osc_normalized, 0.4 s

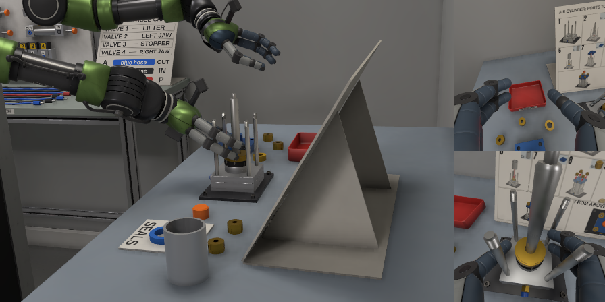R 536 3 81, 87 5 -50, 15 -97 17, 54, tips 0 -36 146, 12 35 147, -12 35 147. L 549 222 215, 86 -7 -50, -18 -97 -17, 54, tips 0 36 146, 12 -35 147, -12 -35 147. Base. Camera 836 -1016 387, -29 92 -28, 96 28 -5

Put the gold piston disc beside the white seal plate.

[-0.003, -0.001, -0.022, 0.000, 0.000, 0.000, 0.23, 0.000, 0.027, 0.000, 0.000, -0.022, 0.004, 0.000, -0.023, 0.004, 0.000, 0.000, 0.000, 0.000, 0.000, 0.000, 0.15, 0.000, 0.000, 0.000, 0.000, 0.000, 0.000, 0.000, 0.000, 0.000, 0.000, 0.000, 0.000]
